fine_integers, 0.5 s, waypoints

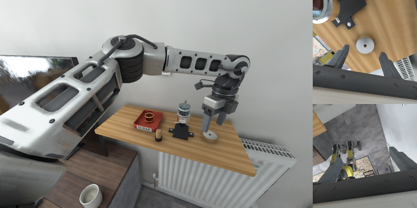R 341 -390 1299, 0 0 -100, 0 -100 0, 110. L 492 3 1017, 0 0 -100, 82 -57 0, 72. Base. Head 28 28. Camera 120 43 1270, 78 42 -47, 47 -88 0
34106,-39016,129904,31410,-5,9,11000,49234,258,101708,-27788,-14597,7,7227,0,0,0,4917,4878

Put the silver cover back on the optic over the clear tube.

34109,-39030,129891,31414,-6,5,11000,49286,143,96623,-27814,-14534,-10,7227,-16,-1,-1,4888,4876
